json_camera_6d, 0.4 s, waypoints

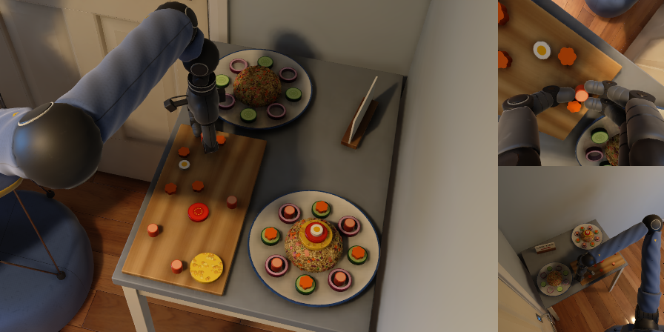R -103 -66 1488, -2 58 81, -26 -79 56, 13, tips 0 -20 158, 15 14 160, -15 16 160. Base. Camera 1181, 2 -60 -80
{"arm": {"position": [-0.103, -0.066, 1.488], "rotation": [-0.965, 0.201, -0.169, -0.262, -0.787, 0.558], "gripper": 0.013, "thumb": [0.000, -0.020, 0.158], "index": [0.015, 0.014, 0.160], "middle": [-0.015, 0.016, 0.160]}, "base": [0.000, 0.000, 0.000]}

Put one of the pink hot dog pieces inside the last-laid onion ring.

{"arm": {"position": [-0.089, -0.111, 1.492], "rotation": [-0.965, 0.202, -0.169, -0.262, -0.787, 0.559], "gripper": 0.010, "thumb": [0.000, -0.019, 0.158], "index": [0.015, 0.014, 0.159], "middle": [-0.015, 0.014, 0.160]}, "base": [0.000, 0.000, 0.000]}
